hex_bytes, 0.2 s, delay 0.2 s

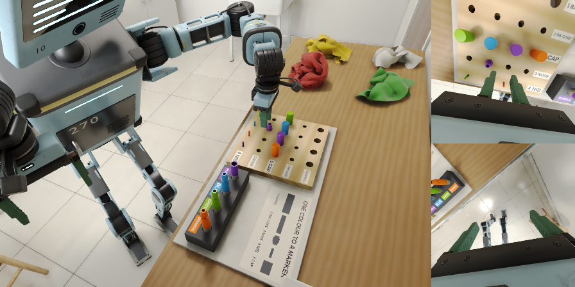R -336 411 303, 0 100 0, -75 0 -66, 110. L 113 599 707, 1 100 0, -42 0 -91, 31. Base. Camera 702, -6 70 71, 100 9 0

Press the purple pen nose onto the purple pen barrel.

800800800800800800000806798854800800800B7E800800800
